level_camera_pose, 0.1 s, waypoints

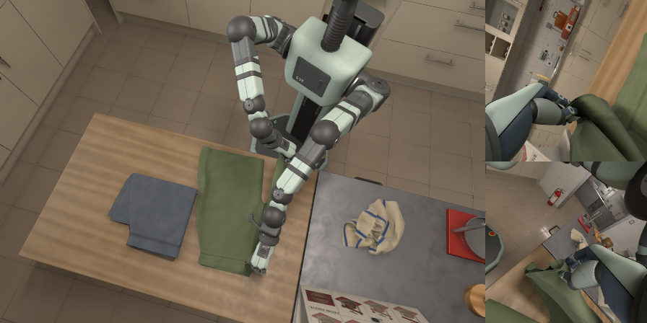R 176 954 419, 0 100 1, 97 0 -25, 0, tips 13 41 101, 19 48 105, 4 50 105, -10 44 103. L 82 1029 38, 5 92 -40, 44 33 83, 0, tips 18 -38 104, 19 -46 107, 4 -32 101, -10 -38 102. Base. Camera 1142, 3 93 38, 100 -3 0
R544738355500600501597500475000t500500500i500500500m500500500r500500500 L520757259505592460544533583000t500500500i500500500m500500500r500500500 B500500500

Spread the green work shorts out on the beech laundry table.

Rt506530478i497476487m500488494r500499500 L520757259505592461544534583000t502462471i495532482m501505496r500499500 B549393550
